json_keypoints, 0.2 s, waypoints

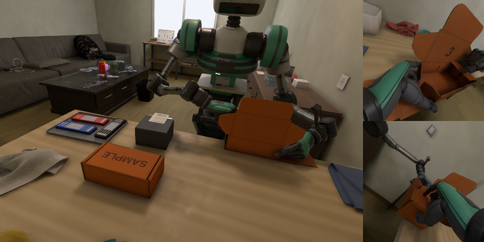R 426 74 67, 9 47 -88, -7 88 47, 35, tips 15 15 123, 16 86 126, 6 44 66, -10 42 59, -22 40 53. L 435 248 22, -7 -86 -51, -100 9 -2, 80, tips 18 14 122, 25 -117 119, 6 -44 74, -9 -40 66, -20 -39 59. Base. Camera 1093 18 412, -86 -19 -46, -26 96 8
{"right": {"points": [414.9, 17.4, 171.7, 427.9, 50.2, 53.7, 423.8, 98.5, 79.5], "thumb": [14.8, 15.3, 123.5], "index": [15.9, 86.0, 125.7], "middle": [6.1, 44.4, 66.4], "ring": [-10.2, 41.5, 58.5], "little": [-21.9, 40.4, 53.2]}, "left": {"points": [443.0, 351.3, 83.0, 385.3, 252.6, 21.3, 484.5, 243.6, 23.4], "thumb": [17.6, 14.1, 122.3], "index": [25.3, -117.2, 119.2], "middle": [6.1, -43.9, 74.1], "ring": [-9.5, -39.8, 65.7], "little": [-20.1, -38.6, 58.5]}, "base": [0.0, 0.0, 0.000]}

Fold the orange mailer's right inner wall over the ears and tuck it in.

{"right": {"points": [416.8, 52.9, 164.6, 430.5, 64.3, 45.5, 429.6, 84.0, 49.0], "thumb": [17.3, 47.2, 116.9], "index": [17.7, 53.6, 120.4], "middle": [6.1, 44.4, 66.6], "ring": [-9.7, 41.3, 57.9], "little": [-21.6, 40.4, 53.2]}, "left": {"points": [444.3, 350.6, 66.9, 391.8, 248.9, 11.2, 476.2, 241.2, 10.3], "thumb": [19.2, 9.1, 124.8], "index": [25.7, -115.3, 120.3], "middle": [6.3, -43.5, 74.8], "ring": [-9.6, -40.1, 66.1], "little": [-21.7, -38.5, 59.0]}, "base": [0.0, 0.2, 0.001]}
